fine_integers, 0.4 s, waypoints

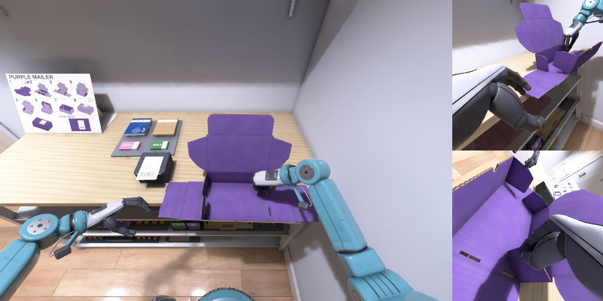R 471 -128 849, 25 1 -97, 24 97 7, 0, tips 16 40 123, 20 53 125, 4 50 125. L 356 288 838, -4 -62 -79, -85 43 -29, 62, tips 15 -9 125, 21 -85 125, 4 -85 126. Base. Head 0 46. Camera 137 0 1397, 70 0 -72, 0 -100 0
47099,-12760,84912,3665,28647,549,0,1595,4002,12291,2043,5325,12537,443,4969,12457,35573,28772,83799,12981,-23389,7808,6156,1482,-853,12458,2108,-8483,12545,390,-8533,12550,0,0,0,5,8016

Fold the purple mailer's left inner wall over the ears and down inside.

46152,-14480,84080,4380,28725,512,0,944,6810,10792,1864,2630,11040,450,4841,12404,34802,28990,77397,12927,-22854,8569,6560,1482,-653,12457,2108,-8683,12545,390,-8733,12550,4,-3,0,7,8018
